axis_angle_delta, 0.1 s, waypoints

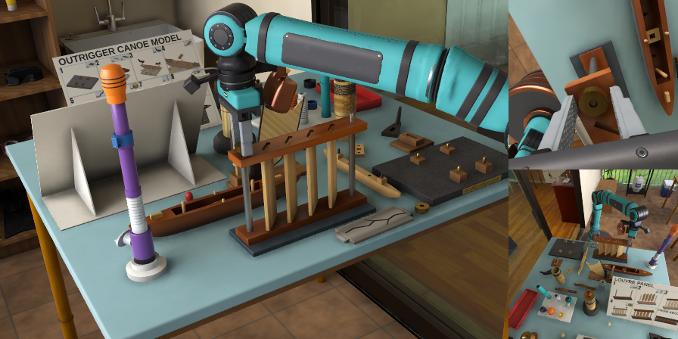R 445 559 222, 0 0 -100, 98 19 0, 39. Camera -693 697 724, 89 -12 -44, -17 -98 -7

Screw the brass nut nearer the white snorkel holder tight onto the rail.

position: 0.0 0.1 0.0; rotation: 0.00 -0.01 1.00 56.8
